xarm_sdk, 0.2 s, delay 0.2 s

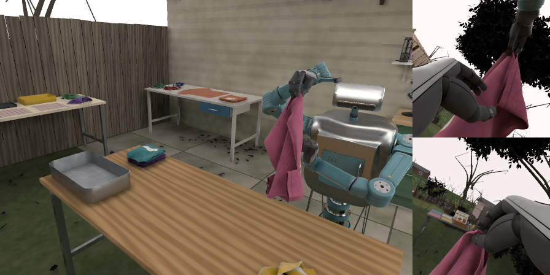R 594 -97 1398, 71 9 -70, 69 -27 67, 0, tips 15 41 122, 21 56 124, 4 56 124. L 527 -104 1187, 82 -49 28, -22 -74 -64, 34, tips 15 -22 125, 21 -71 125, 4 -72 125. Base. Camera 1528 270 1576, -72 -61 -34, -65 76 2
right.set_servo_cartesian([594.4, -96.9, 1397.7, 136.1, -14.8, 82.4])
right.set_gripper_position(0)
right.move_thumb(15.3, 41.5, 122.5)
right.move_index(21.1, 56.0, 124.4)
right.move_middle(4.0, 56.5, 123.9)
left.set_servo_cartesian([526.7, -103.5, 1186.9, -66.2, -45.9, -138.5])
left.set_gripper_position(304)
left.move_thumb(15.3, -22.0, 124.6)
left.move_index(21.0, -71.0, 125.4)
left.move_middle(4.3, -71.6, 125.2)
base.move(0.0, 0.0, 0.0)

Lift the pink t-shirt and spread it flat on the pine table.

right.set_servo_cartesian([594.1, -97.0, 1398.2, 136.1, -14.8, 82.4])
right.set_gripper_position(3)
right.move_thumb(16.1, 47.3, 120.0)
right.move_index(20.7, 50.1, 122.2)
right.move_middle(4.2, 55.6, 123.9)
left.set_servo_cartesian([531.9, -116.2, 1189.5, -63.7, -32.0, -130.6])
left.set_gripper_position(291)
left.move_thumb(15.3, -22.5, 124.5)
left.move_index(21.0, -70.9, 125.4)
left.move_middle(4.3, -70.6, 125.2)
